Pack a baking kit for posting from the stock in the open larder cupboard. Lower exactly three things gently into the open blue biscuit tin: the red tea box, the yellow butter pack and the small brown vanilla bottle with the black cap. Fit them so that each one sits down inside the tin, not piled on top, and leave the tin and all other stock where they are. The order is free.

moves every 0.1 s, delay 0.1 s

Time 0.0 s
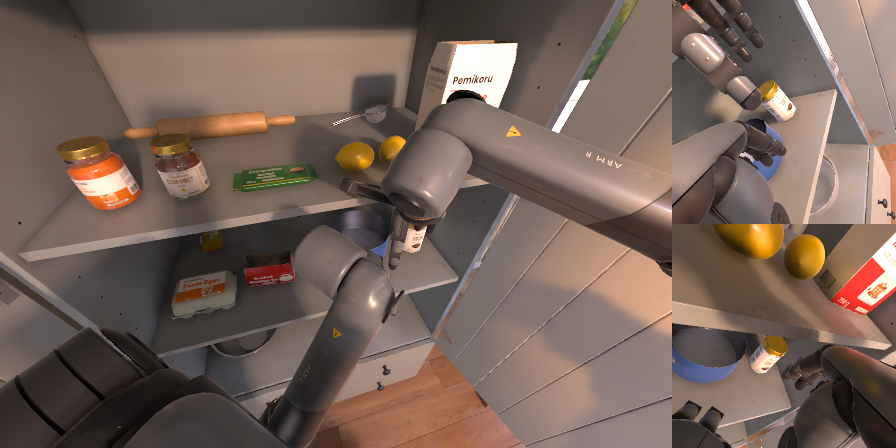C541 R530581331501600499549500587096t517487622i529606624m506607625r482607621e596541265 L512605322500600500450500413096t517513622i529394623m506393625r482393621e465624255

hold
R506499496
R516498489
R525497483
R531496479
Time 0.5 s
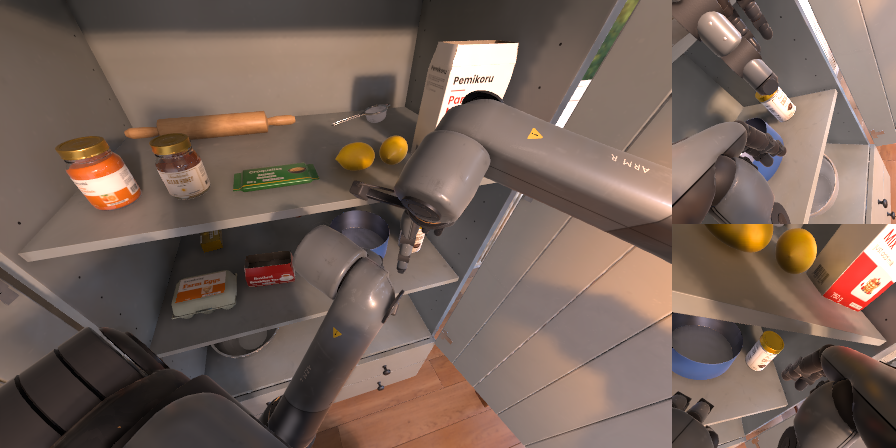C541 R535580328501600500549500587096t517487622i529606623m506607625r482607621e599540262 L512605322500600500450500413096t517513622i529394623m506393625r482393621e465624255

R535495476
R539494473
R538495473
R535496475
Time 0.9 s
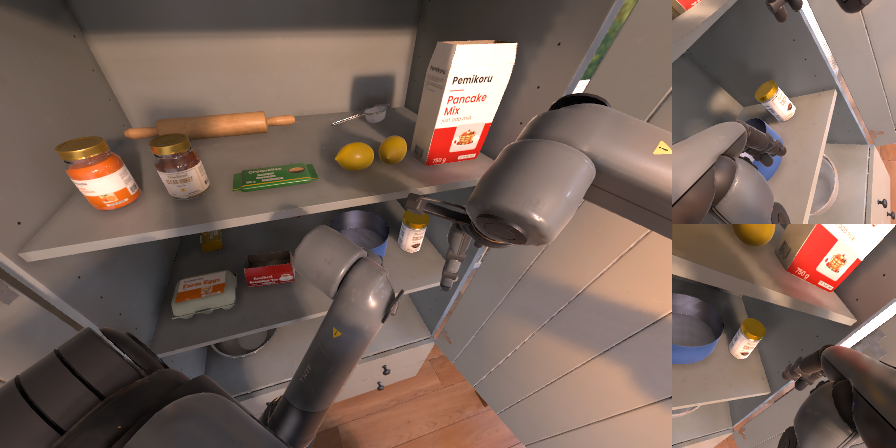C541 R551578317500600500549500587096t517487622i529606623m506607625r482607621e611540248 L512605322500600500450500413096t517513622i529394623m506393625r482393621e465624255

R531496478
R525496482
R516498488
R507499495
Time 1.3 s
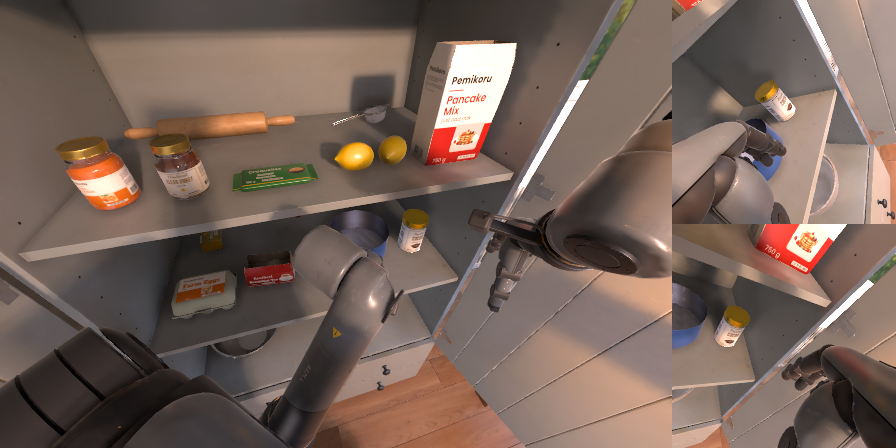C540 R563576308500600500549500587096t517487622i529606623m506607625r482607621e618539231 L512605322500600500450500413096t517513622i529394623m506393625r482393621e464624255

hold
hold
hold
R500503500e500507502 L500502499
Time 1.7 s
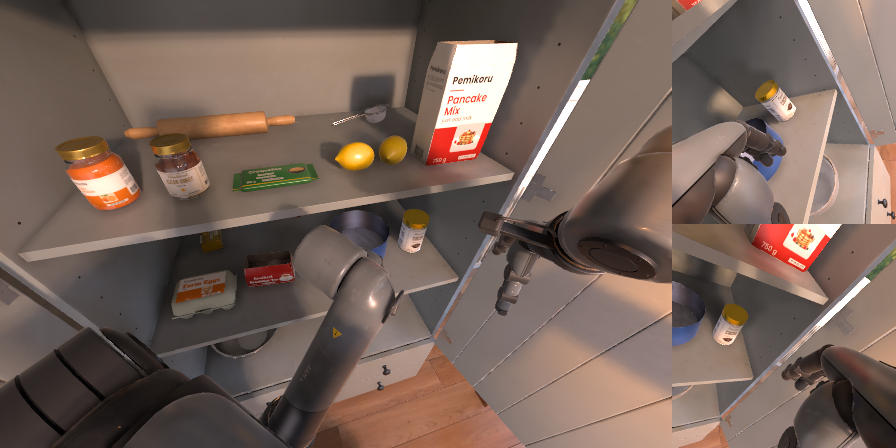C541 R564576308500600499549501587096t517487622i529606623m506607625r482607621e619539228 L512605322500600500450500413096t517513622i529394623m506393625r482393621e465624255

R500509500e500512502 L500509499e500509500
R500517500e500517501 L500517500e500517500
R500523501e500521500 L500524501e498521498
R500527501e500524500 L500527501e496522496
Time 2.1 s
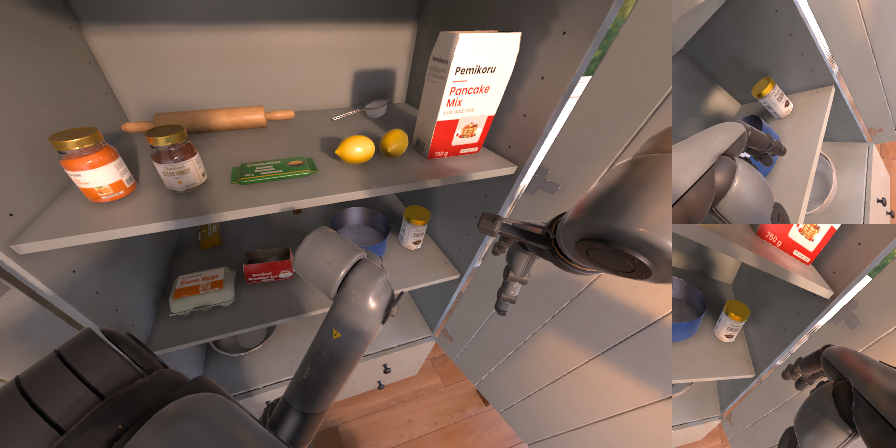C540 R564577308500600499549501587096t517487622i529606623m506607625r482607621e619538228 L512606322500600500450500413096t517513622i529394623m506393625r482393621e464623255

R499524500e500522500 L500523500e498521498
R499520499e500520500 L500520499e500520500
R500517499e500519500 L500517499e502520502
R500512500e500517501 L500512500e506518505
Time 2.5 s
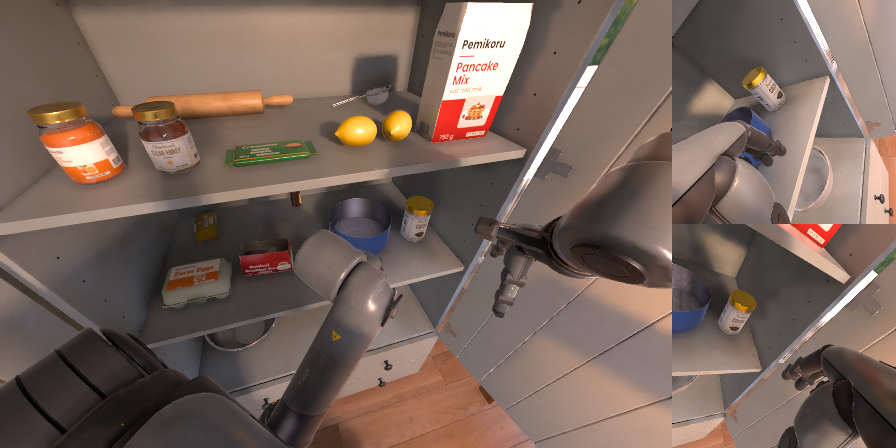C540 R564578308500600499549501587096t517487622i529606623m506607625r482607621e619539228 L512607322500600500450500413096t517513622i529394623m506393625r482393621e463623254

hold
hold
hold
hold
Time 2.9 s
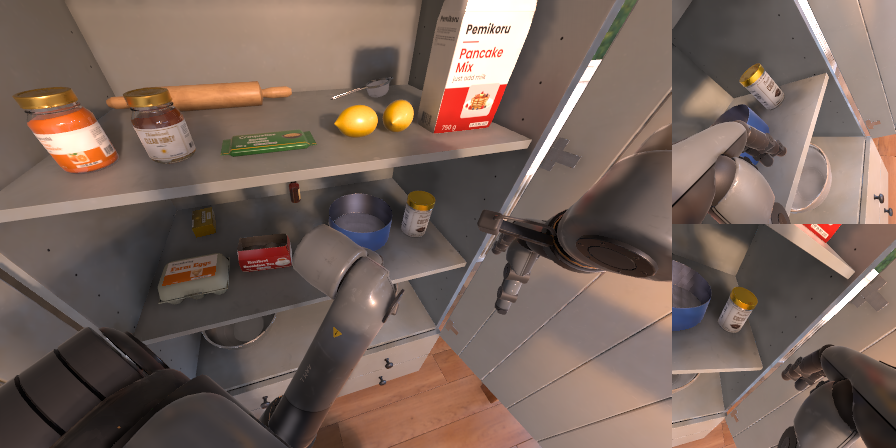C541 R564576308500600499549501587096t517487622i529606623m506607625r482607621e619540228 L512605322500600500450500413096t517513622i529394623m506393625r482393621e465624255

hold
Li500499500
Lt500505498i501493497m500497498r500499500
Lt500514493i502486492m500489494r499493496
Lt500520488i502480487m500483489r499487492
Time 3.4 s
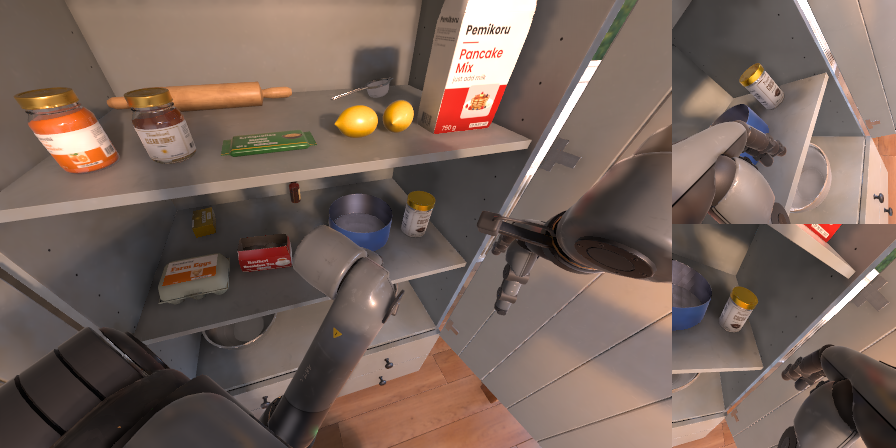C541 R564576308500600499549501587096t517487622i529606623m506607625r482607621e619540229 L512605322500600500450500413096t517513622i529393623m506392624r482393621e465624255

Lt500519487i502483488m500483488r498485489
Lt500512490i501489489r498485488
Li501494493m500492493
Lr499493494
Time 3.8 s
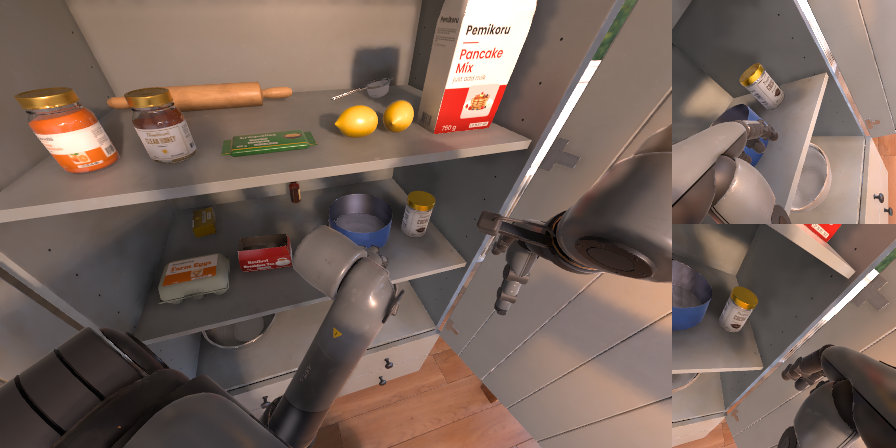C540 R564576308500600499549501587096t517487622i529606623m506607625r482607621e619540229 L512605322500600500450500413096t517534610i531373610m506374612r480377610e465624255

hold
L498501502501499501500t500496503i499505505m500505505r500504504
L495504508502497503500t500493508i499511510m500512510r501511509e488503511
L491506514503495505500t500488509i499513510m500512510r501512509e478504521
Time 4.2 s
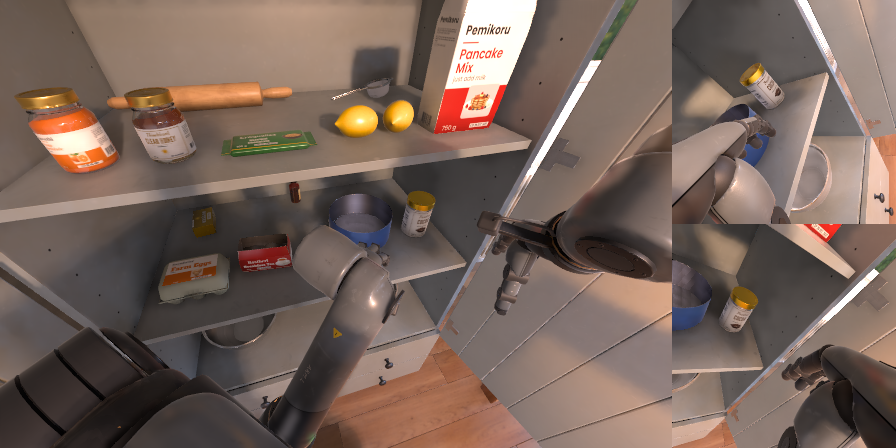C540 R564576308500600499549501587096t517487622i529606623m506607625r482607621e619540229 L512605322499600501451500413096t517536607i532371607m506370609r480371605e464624255

L487507520504493506500t500488507i498514510m500513509r501512509e474502526
L482507523505491508500t500489505i498515509m500513508r501511507e478501522
L477507526506489510500t500492504i498514507m500513506r501511507e484500517
L471505528507488511500t500496502m500513503r501512504
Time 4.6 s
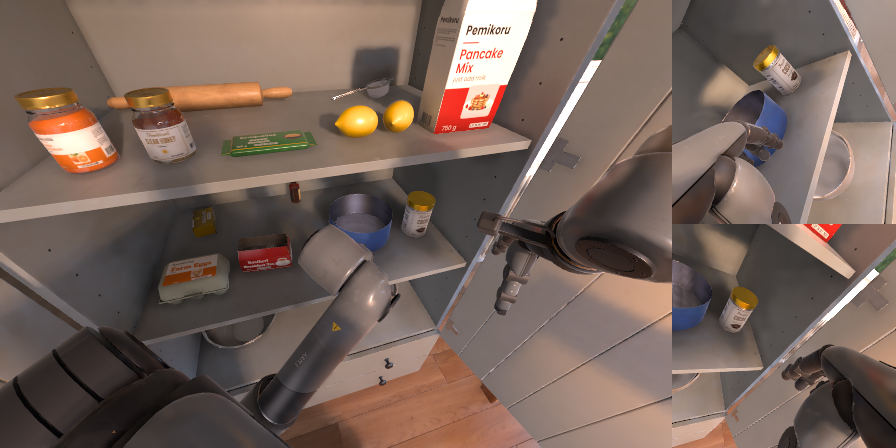C541 R564576308500600499549501587096t517487622i529606623m506607625r482607621e619540228 L506608330489599506460501408096t517522617i530388621m506387622r481386617e455625265

L465503528507488511500t500498501m500505501r501510502
L461502527507487512500t500498501i500503501m500505500r500504500
L458501527507487512500t500495502i500503500r500503500
L456499527507488512500t500494502i500503500
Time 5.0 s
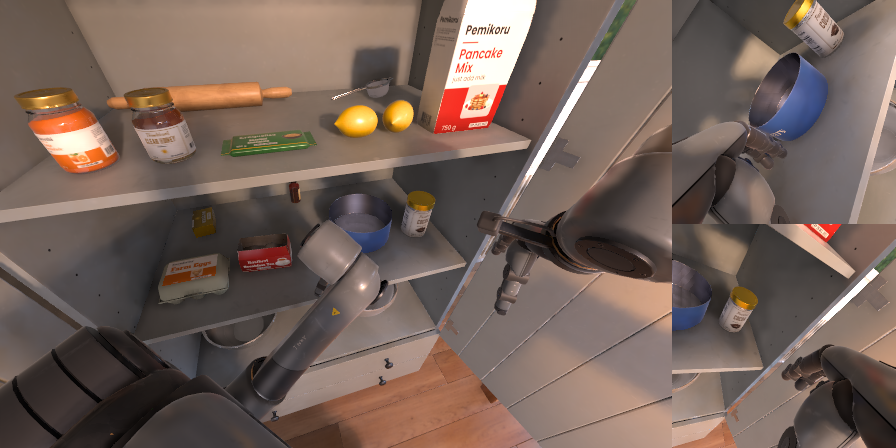C540 R564576308500600499549501587096t517487622i529606623m506607625r482607621e619540229 L488610344468594512480506402096t517516621i529398625m506399625r482398621e446624271

L456498526507488512500t500495502e484498504
L456498524507488511500t500496501e484497503
L457499523507489511500t500495501e481497505
L460499522507489510500e482496506
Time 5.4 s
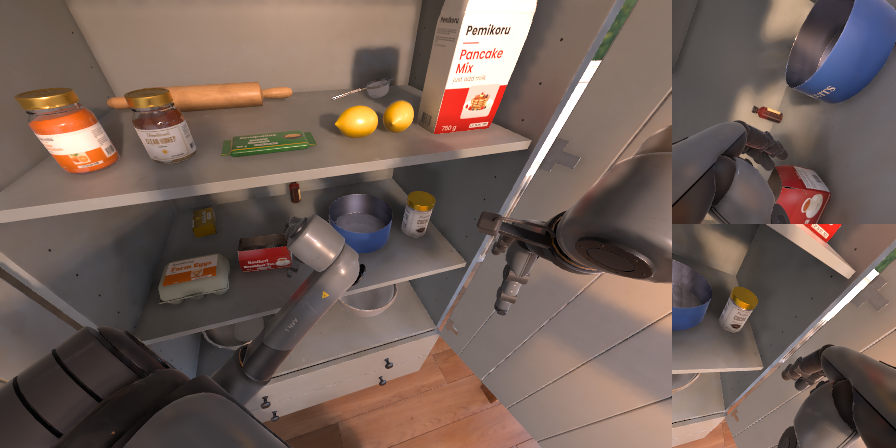C541 R564576308500600499549501587096t517487622i529606623m506607625r482607621e619540229 L470609354453587514495513401093t517510623i528400625m506400625r483400621e441623273

L466498519506491509500
L472498515504493508500
L478499512503494506500
L484499508503496504500
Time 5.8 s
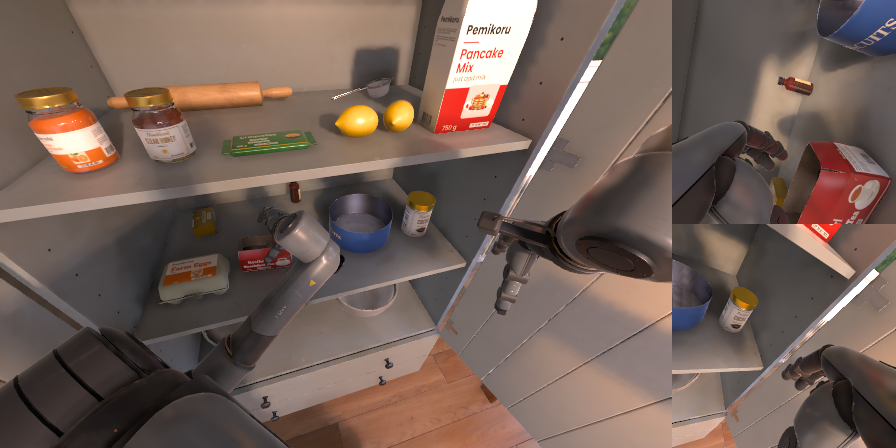C541 R564576308500600499549501587096t517487622i529606623m506607625r482607621e619540228 L454608363440579513506521402089t517506623i528400625m506400625r483400621e435621276

L492499504502498502500
hold
hold
L500502502501499496500
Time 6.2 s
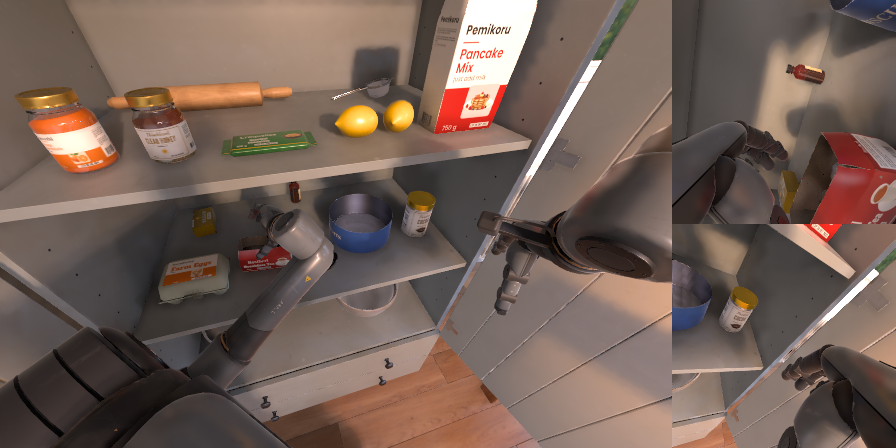C541 R564576308500600499549501587096t517487622i529606623m506607625r482607621e619540229 L449607365437576513510524403089t517506623i528400625m506400625r483400621e433621276

L500504505501498493500
L499506506501498492500
L499509506501498493500
L499514505501498494500
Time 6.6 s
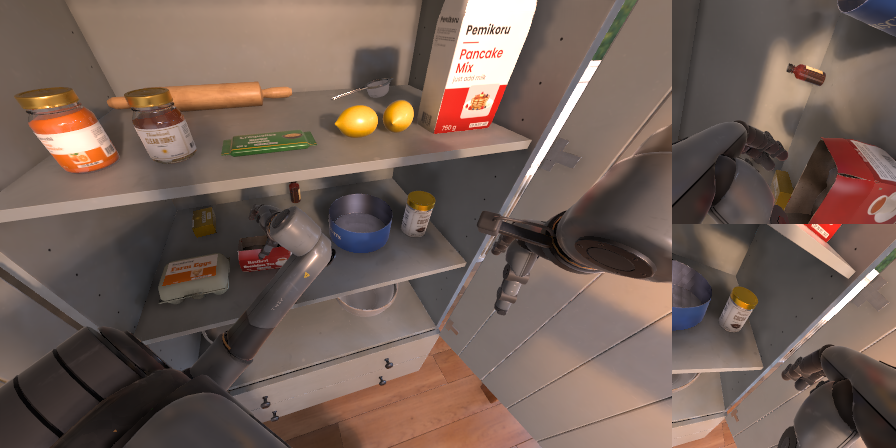C541 R564576308500600499549501587096t517487622i529606623m506607625r482607621e619540229 L449609367443581512514524404089t517506623i528400625m506400625r483400621e435621276

L500519504501499496500
L500520503501500497500
L499518501
L499515500500500498500
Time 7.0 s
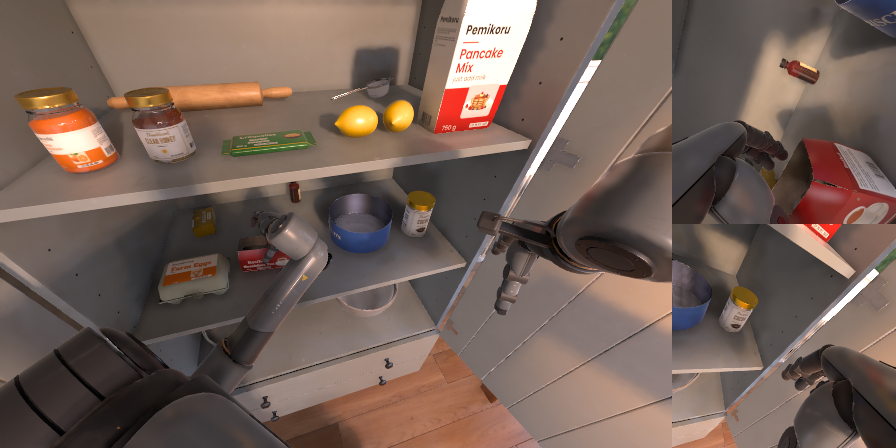C541 R564576308500600499549501587096t517487622i529606623m506607625r482607621e619540229 L449617369448585512517524405089t517506623i528400625m506400625r483400621e435622272

L500512500
L501506500
hold
L500500500
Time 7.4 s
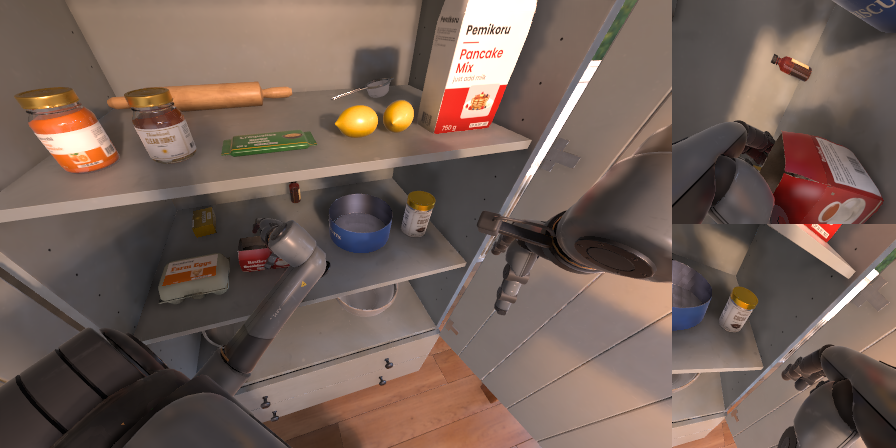C541 R564576308500600499549501587096t517487622i529606623m506607625r482607621e619540229 L449622369450586512518524405089t517506623i528400625m506400625r483400621e435622270

hold
Lt499496500i500503500m500503500r500503500
Lt499494500i499505500m500505500r500505500
Lt500494500i499505500m500505500r500505500
Lt500494500i500505500m500505500r500505500
Lt500499500i500505500m500505500r500505500
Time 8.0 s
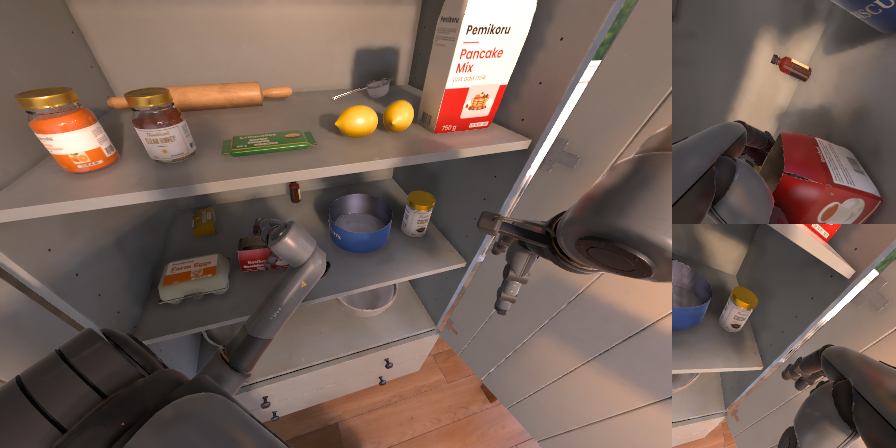C541 R564576308500600499549501587096t517487622i529606623m506607625r482607621e619540229 L449622369450586512518524405080t517501623i528405625m506404625r483404621e435622270

Li500505500m500505500r500505500
Li500505500m500505500r500505500
Li499505500m500505500r500505500
Li500505500m500505500r500505500
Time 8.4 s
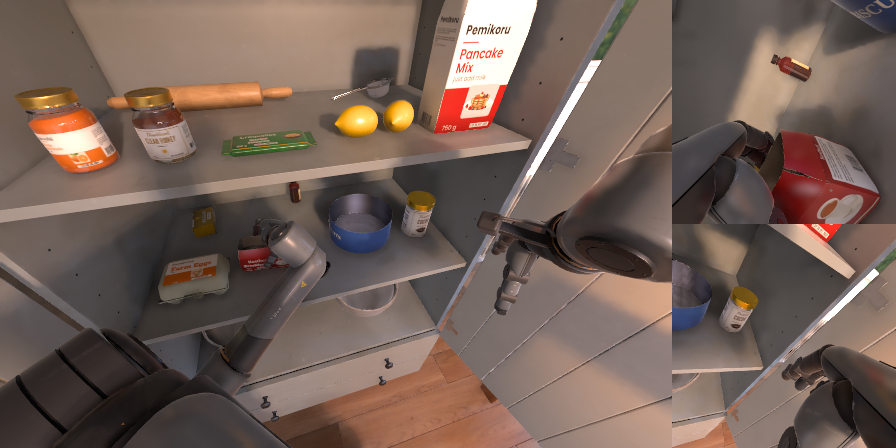C541 R564576308500600499549501587096t517487622i529606623m506607625r482607621e619540229 L449622369450586512518524405073t517500623i527411625m506410624r484410621e435622270

Li500505500m500505500r500505500
Li500505500m500505500r500501500
Li500505500m500505500r500499500
Li500505500m500505500
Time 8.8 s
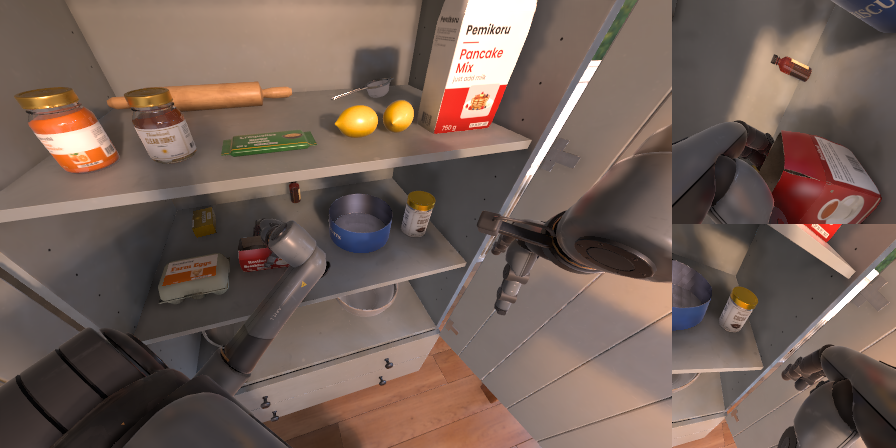C541 R564576308500600499549501587096t517487622i529606623m506607625r482607621e619540229 L449622369450586512518524405067t517500623i527418625m506417625r484415621e435622270

Li500499500m500505500
Lt500493501i500501500m500500499r500501500
Lt501486501i500504500m500500499
Lt501481500i499509499m500502499r500502500
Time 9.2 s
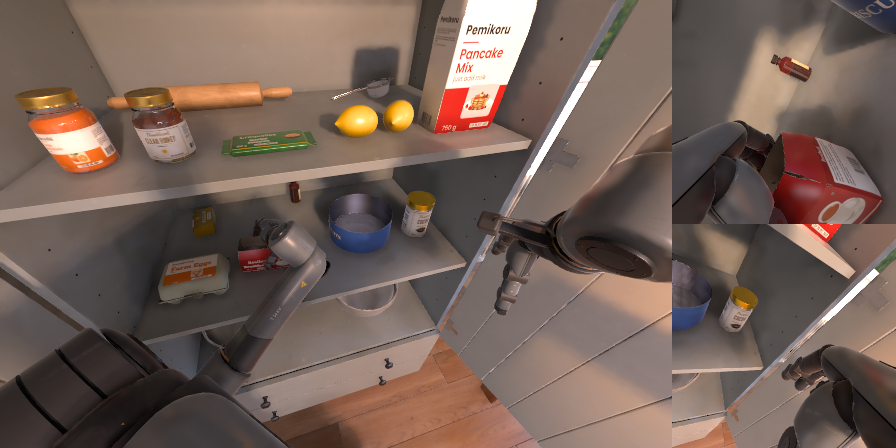C541 R564576308500600499549501587096t517487622i529606623m506607625r482607621e619540229 L449622369450586512518524405065t516501623i527419625m506420625r484414621e435622270

Lt501483500m500505499r500502500
Lt501484500i499510499m500507499r500503500
Li499510499
L500499500
L500495500t501484500
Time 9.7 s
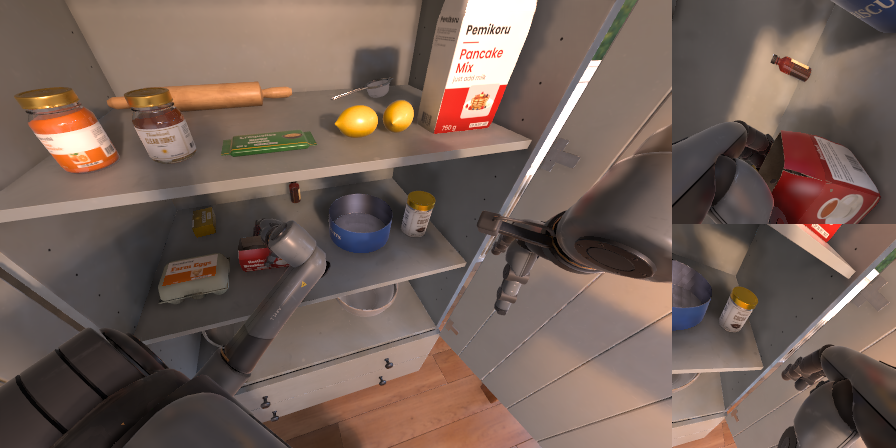C541 R564576308500600499549501587096t517487622i529606623m506607625r482607621e619540229 L449622369450586512518524404061t517497624i527420625m506419624r484415621e435622270

L500490500e497499505
L500488500
L500488500
L500492500
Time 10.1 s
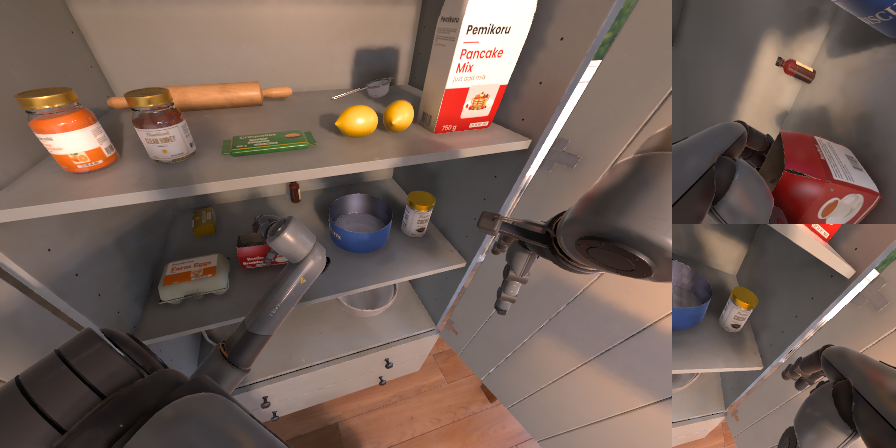C541 R564576308500600499549501587096t517487622i529606623m506607625r482607621e619540229 L449618369450586512518524404061t517497624i527420625m506419624r484416621e435622271

hold
hold
L505496501502503500500
L510492503503507499500
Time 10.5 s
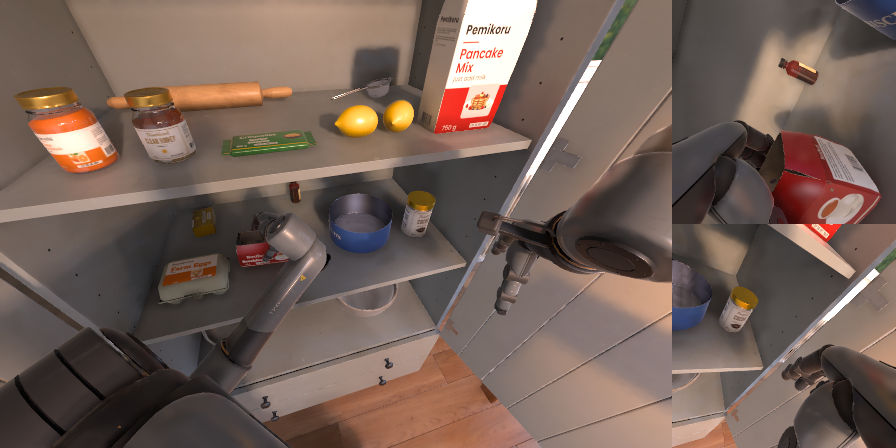C541 R564576308500600499549501587096t517487622i529606623m506607625r482607621e619540228 L450616369450586514516525404061t517497624i527420625m506419624r484416621e435622272

L515489505504510499500
L518488506505512499500
L522486507506514498500
L524484507506516498500
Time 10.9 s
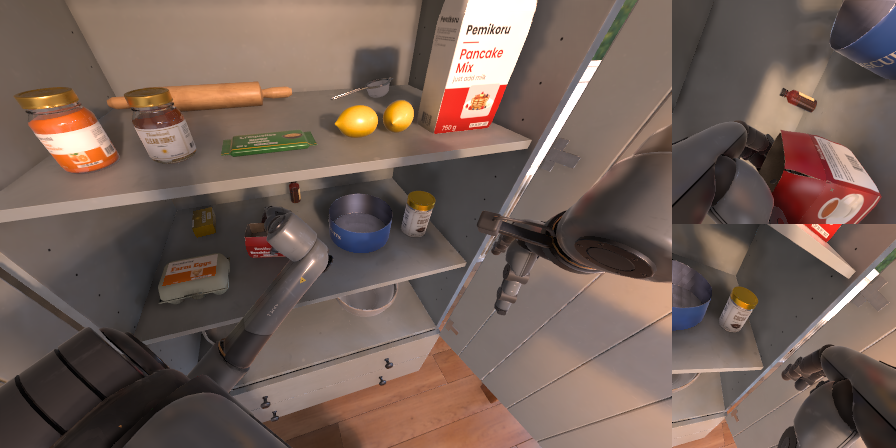C541 R564576308500600499549501587096t517487622i529606623m506607625r482607621e619540229 L457612372454585526502531405061t517497624i527420625m506419624r484416621e434622273

L525483508507517498500
L526483509507518498500
L527483509507518498500
L528484509507518499500
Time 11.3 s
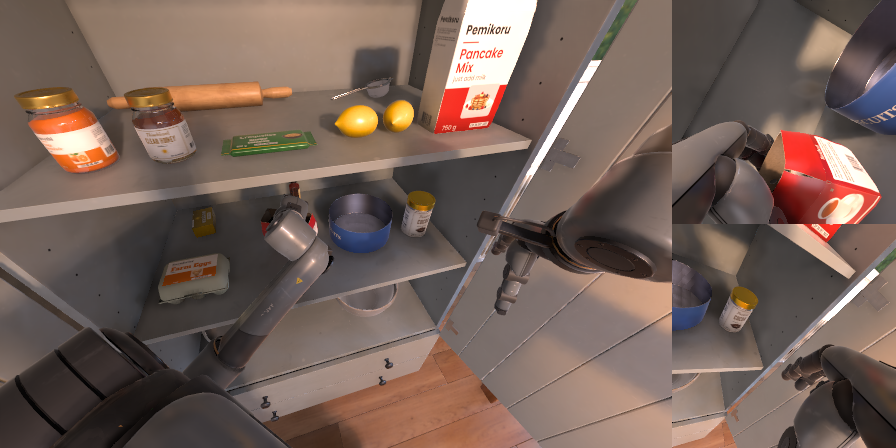C541 R564576308500600499549501587096t517487622i529606623m506607625r482607621e619540229 L469604377466582545479540411061t517497624i527420625m506419624r484416621e431621274

L528486510507518499500
L529487511507518498500
L530489512507518498500e491494512
L532491512506518499500e492492515
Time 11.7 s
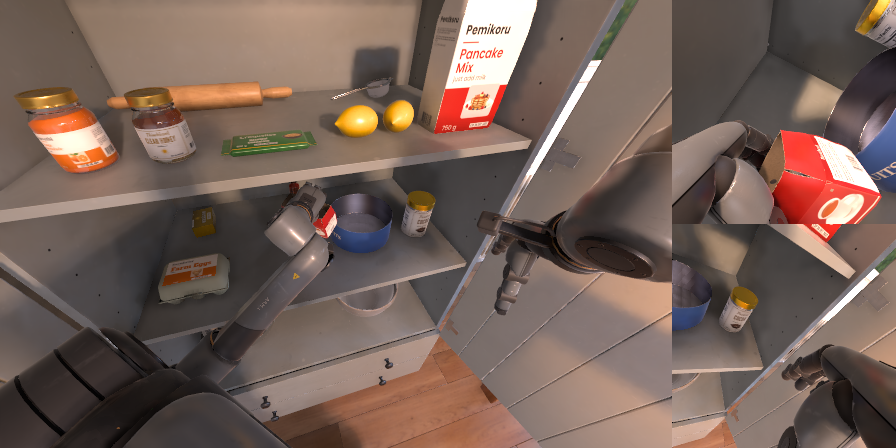C541 R564576308500600499549501587096t517487622i529606623m506607625r482607621e619540229 L482598382482577561457549424061t517497624i527420625m506420624r484416621e429619277

L534492514504518500500
L536494517503519500500
L538496519502519499500
L538498520501518499500
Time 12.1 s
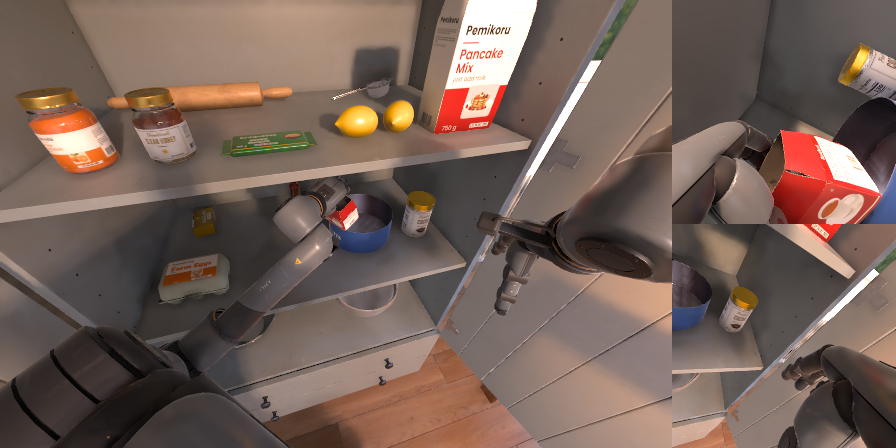C541 R564576308500600499549501587096t517487622i529606623m506607625r482607621e619540229 L498595389499574568439553442061t517497624i527420625m506420624r484416621e426615286

L534501519499515500500
L530503516498513500500
L524503513497510501500t499484500m500505500r500502500
L517503510497507501500
